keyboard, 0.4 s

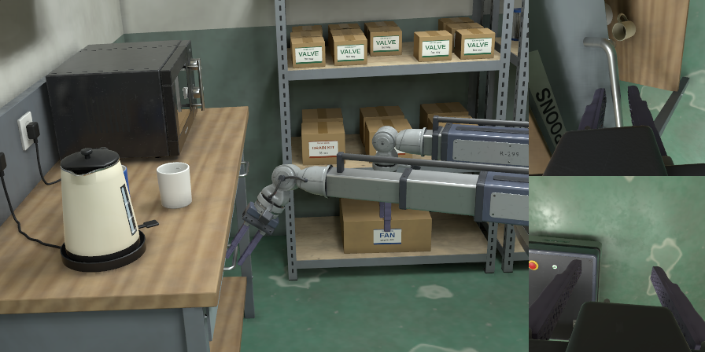R 289 844 1759, 0 100 0, 3 0 100, 80. L -117 800 1506, -57 82 -7, 82 57 -2, 25. Camera 830, -2 37 93, 100 6 0

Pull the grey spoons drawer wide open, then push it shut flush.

L> d27 r16 w2 j6 z38
